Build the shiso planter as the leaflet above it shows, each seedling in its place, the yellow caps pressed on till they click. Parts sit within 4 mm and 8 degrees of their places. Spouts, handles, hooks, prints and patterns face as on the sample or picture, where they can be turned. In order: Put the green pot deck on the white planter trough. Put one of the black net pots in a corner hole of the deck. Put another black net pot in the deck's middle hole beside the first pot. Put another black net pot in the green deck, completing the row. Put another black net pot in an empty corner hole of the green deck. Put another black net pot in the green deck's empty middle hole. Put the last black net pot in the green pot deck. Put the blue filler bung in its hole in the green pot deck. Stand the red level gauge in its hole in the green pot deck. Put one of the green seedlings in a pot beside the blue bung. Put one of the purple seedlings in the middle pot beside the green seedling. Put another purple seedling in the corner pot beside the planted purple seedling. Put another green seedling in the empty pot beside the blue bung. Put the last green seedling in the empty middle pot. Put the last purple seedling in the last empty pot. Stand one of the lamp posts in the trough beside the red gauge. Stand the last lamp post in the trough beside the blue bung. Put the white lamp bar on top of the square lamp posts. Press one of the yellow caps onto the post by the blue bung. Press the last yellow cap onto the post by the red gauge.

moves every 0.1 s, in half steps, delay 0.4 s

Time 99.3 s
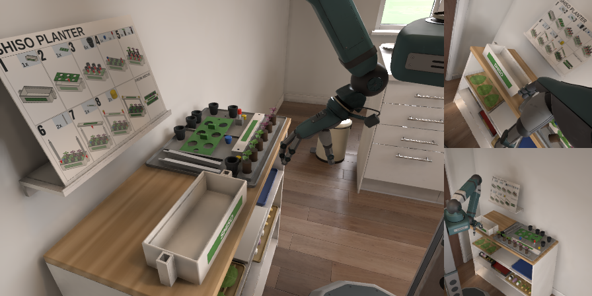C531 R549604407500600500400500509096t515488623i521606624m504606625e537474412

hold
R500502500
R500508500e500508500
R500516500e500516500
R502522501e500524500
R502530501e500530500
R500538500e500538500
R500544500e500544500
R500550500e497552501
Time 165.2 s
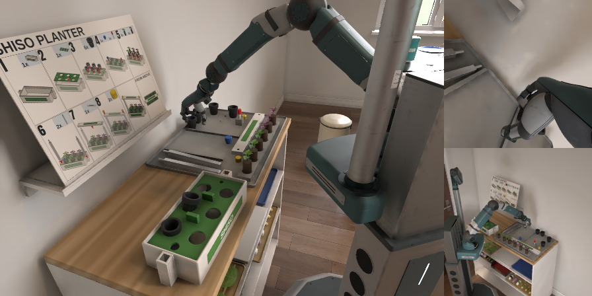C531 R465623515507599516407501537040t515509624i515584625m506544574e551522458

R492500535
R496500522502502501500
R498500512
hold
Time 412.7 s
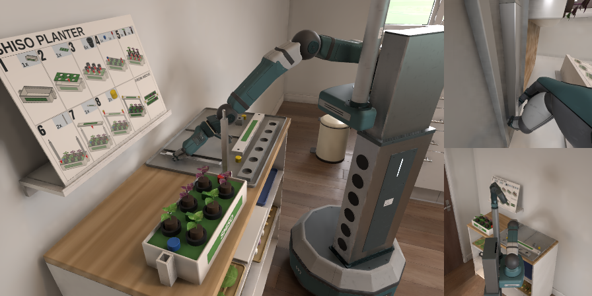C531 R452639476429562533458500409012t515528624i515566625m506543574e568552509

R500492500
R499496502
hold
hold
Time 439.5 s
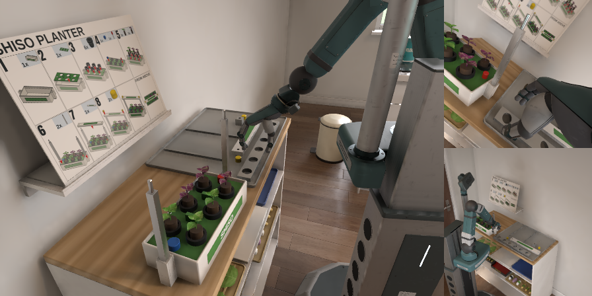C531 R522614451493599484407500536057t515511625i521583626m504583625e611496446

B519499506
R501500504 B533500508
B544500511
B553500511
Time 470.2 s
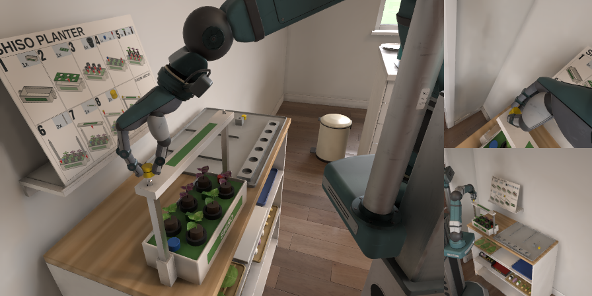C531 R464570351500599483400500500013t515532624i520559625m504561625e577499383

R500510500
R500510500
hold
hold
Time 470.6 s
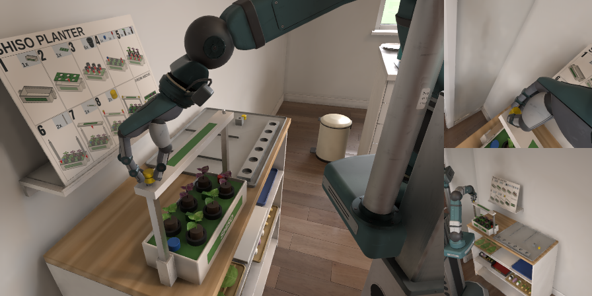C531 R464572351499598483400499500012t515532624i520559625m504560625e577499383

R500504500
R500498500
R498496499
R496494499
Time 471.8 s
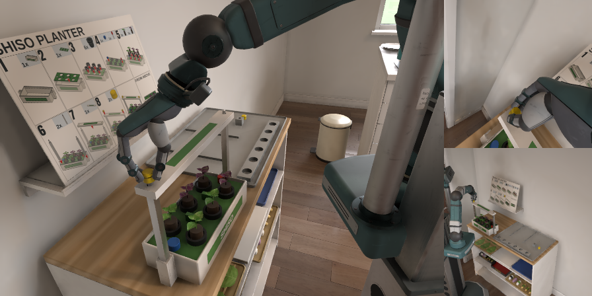C531 R464572351500599483400500500013t515532624i520559625m504560625e576499383

hold
hold
R500500500
hold
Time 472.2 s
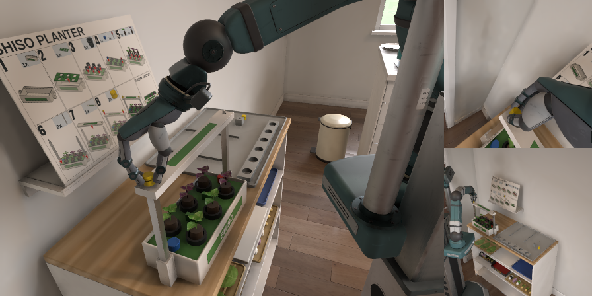C531 R464573351500599483400500500013t515532624i520559625m504560625e576499383

Rt501519493
R500502500t501520493m501493497
R499504502i500488495
R499506502
R502508501
R503508499
R501510498
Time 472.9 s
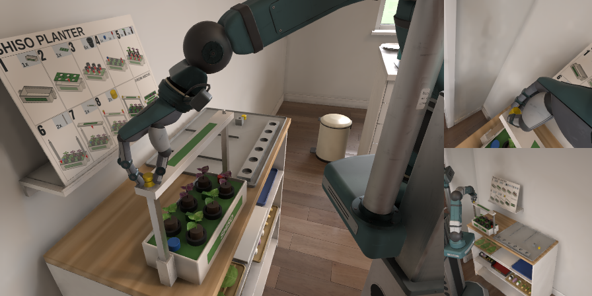C531 R463574351500599483400500500012t515532624i520559625m504561625e576499383

R500510500
hold
hold
hold
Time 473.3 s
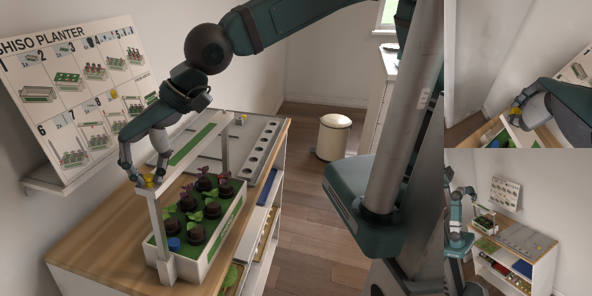C531 R463574351499599483400499500012t515532624i521559625m505560625e576499383

R501506498t501511497i499494498m500496499
R501502498t500499500i500499500m500499500
Rt500498500i500502500m500502500
Rt500496500i500504500m500504500
Rt500495500i500508500m500507500
Rt500495500i500508500m500508501
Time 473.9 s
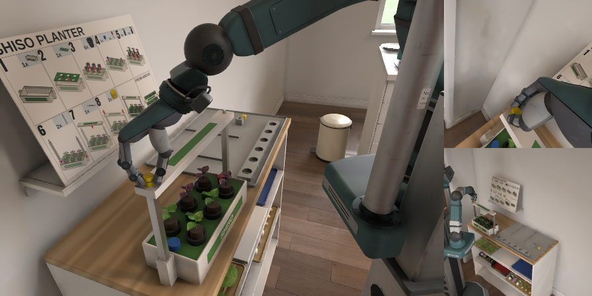C531 R463574351499599483400499500012t515532624i521559625m505561625e576499383

Rt500497500i500505500m500508501
Rm500506501
R500500500
R500490500
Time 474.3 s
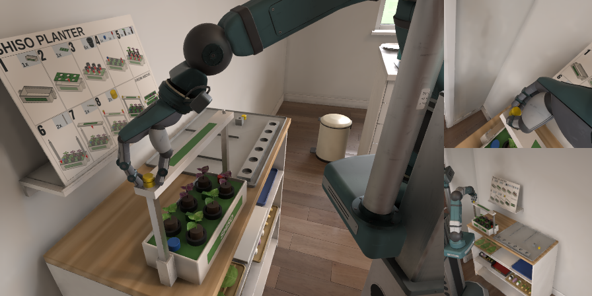C531 R463574351500599483400499500020t515528624i521563625m504563624e575499383

R500480500t500497500i500503500m499506501
R502468505500502500500m499502500
R503462516m500499500
R505472540500506500500
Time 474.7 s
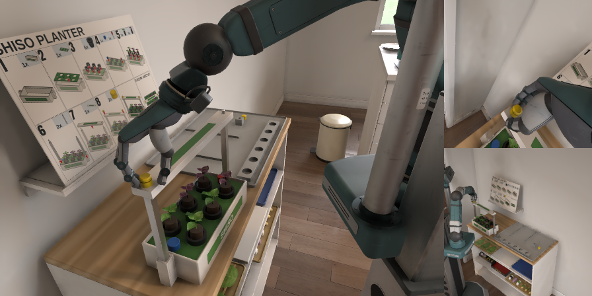C531 R463574351500599483400499500029t515525624i521568625m504570625e576499383

R509488565503510499500
R512500587503512499500
R513506600502516501500
R513510607502516501500
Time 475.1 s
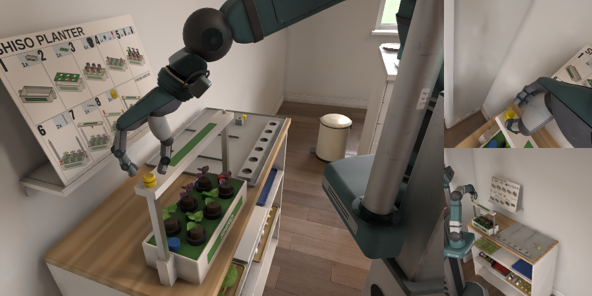C531 R464568353499599483400499501035t515522624i521571625m504573625e577499384

R513510608504516499500
R513510608504516499500
R514512609503518499500
R514512609503518499500
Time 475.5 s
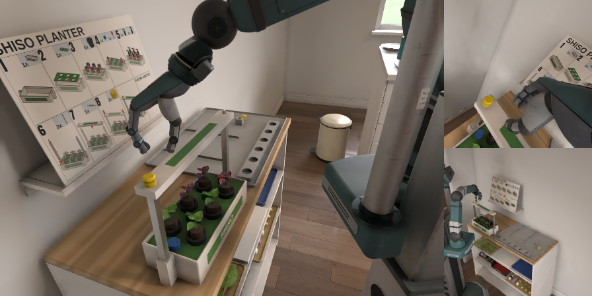C531 R465567370498599484401500510034t515522624i521571625m504572625e581497388

R514514609504518499500
R516516610504516499500
R519518609503518499500
R521520607503518499500
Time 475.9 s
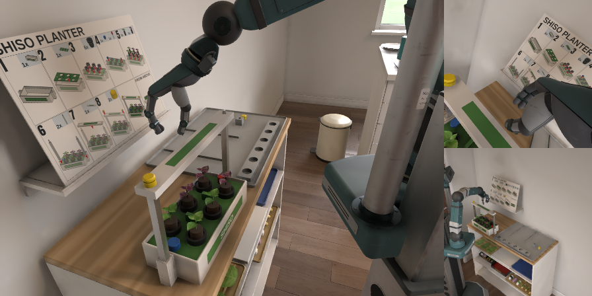C531 R468570392496599487403499523034t515522624i521571625m504572625e584496392

R521522607503516499500
R524522606504516499500
R527524605503516499500
R529528604503518499500
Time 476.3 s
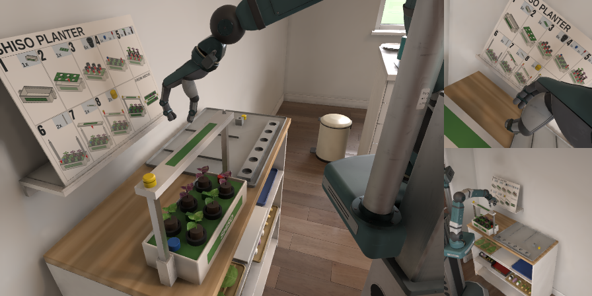C531 R470573415495599489407499536034t515522624i521571625m504572625e584496396

R529528604503516499500
R532530602503516499500
R532532601503516499500
R532534601503516499500
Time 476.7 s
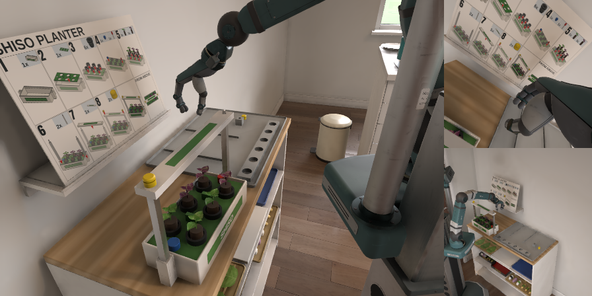C531 R475578437495600492412500547034t515522624i521571625m504572625e582497401

R535534599503516499500
R536536597503516499500
R536536597503514499500
R538538596503514499500
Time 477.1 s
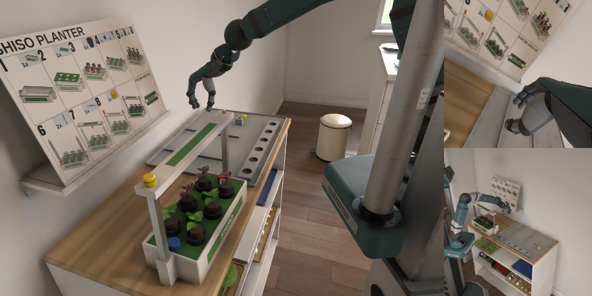C531 R480585459495600494418500558034t515522624i521571625m504572625e580499408

R538538596503514499500
R539540594503514499500
R539540592503514499500
R539540592503514499500
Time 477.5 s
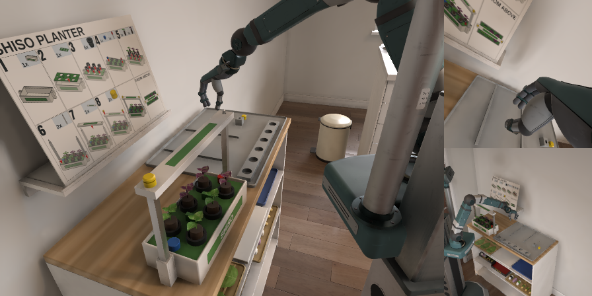C531 R487593479496600496426500567034t515522624i521571625m504572625e576503417

R541542593503512499500
R542542591503512499500
R540542591503512499500
R540542591503512499500
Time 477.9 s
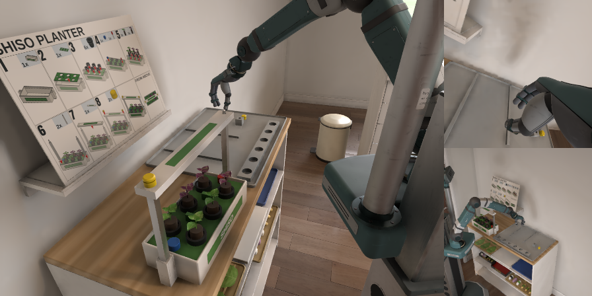C531 R494601500496600497433500575034t515522624i521571625m504572625e574509427

R539542592501512498500
R539542592501510498500
R541542589503510499500
R538540584503508499500
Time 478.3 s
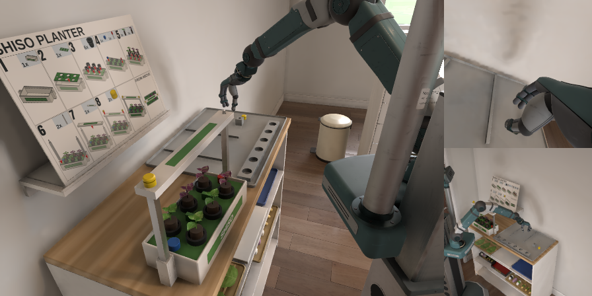C531 R502611519497600498441500580034t515522624i521571625m504572625e572517438

R535536576503508499500
R528534565503506499500
R525532555503506499500
R520528541
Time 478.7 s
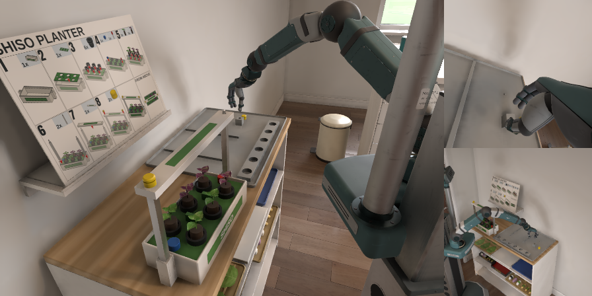C531 R509620539499600499448500585034t515522624i521571625m504572625e572529450

R515526529
R507520515500502500500
R504512508
R501504504
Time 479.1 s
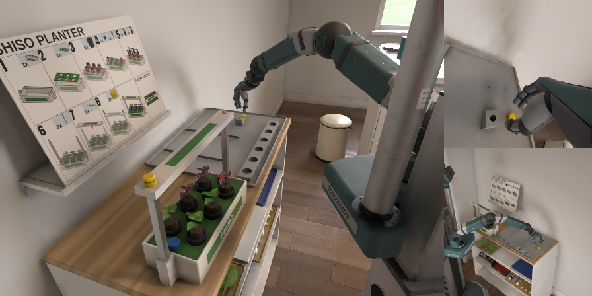C531 R515627554500600500452500588034t515522624i521571625m504572625e572542459

R502502501
hold
R500500500
hold
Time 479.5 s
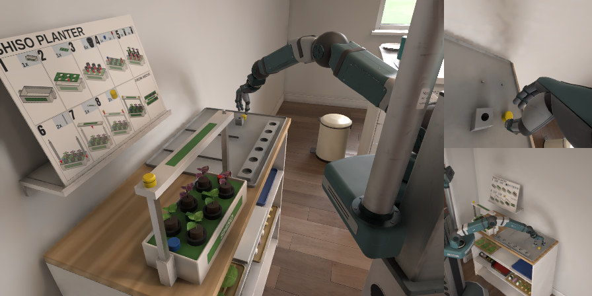C531 R517632558500600500453500588034t515522624i521571625m504572625e573548462

hold
R500508500
R501518498
R501528498
R500530500t500505500i500496500m500495500
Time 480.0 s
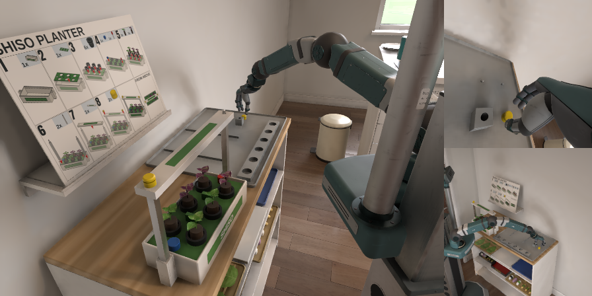C531 R517632558500600500453500588034t515522624i521571625m504572625e573548462

R500522500
R500514500
R500506500t501503500
Rt501508498i499496499m500497499
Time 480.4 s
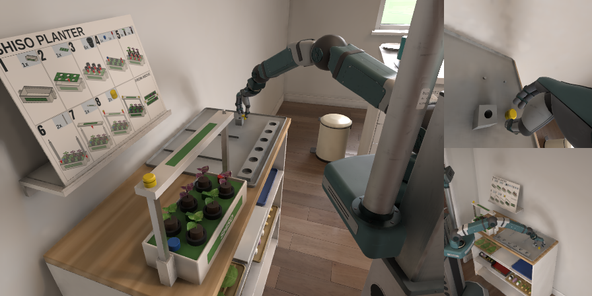C531 R517637558500600500453500588034t515522624i521571625m504571625e572550462

Rt500502500i500499500m500499500
Rt500505498i500496499m500497499
Rt500501501i500498501m500496500
hold
